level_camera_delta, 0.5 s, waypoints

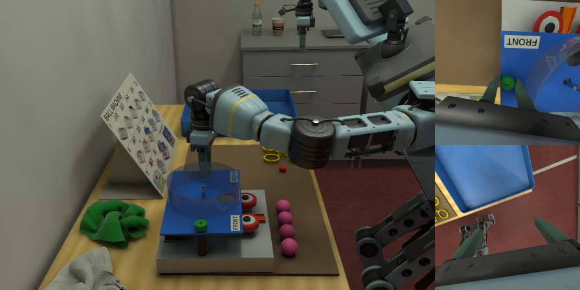R 324 437 1832, 0 100 0, 16 0 99, 110. L -50 591 1116, 0 100 0, -21 0 -98, 34. Base. Camera 728, -1 42 91, 100 3 0

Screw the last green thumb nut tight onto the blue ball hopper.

R500500500 L500500500500381500500 B500500500
